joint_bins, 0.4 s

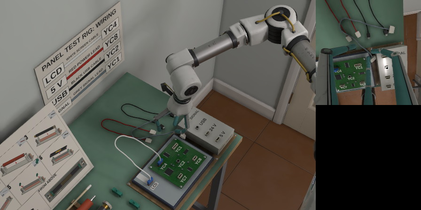R joints 97 46 -107 98 -97 74 13, 553 -193 65, 15 -6 -99, -75 -65 -7, 42, tips 0 -51 199, 13 8 199, -13 8 200. Torso joints 385. Base. Camera 142 731 1437, 29 -56 -78, -89 -46 0

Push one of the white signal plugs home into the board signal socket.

124 127 127 126 126 124 127 61 128 128 128 128 128 128 128 128 128 128 128 128 128
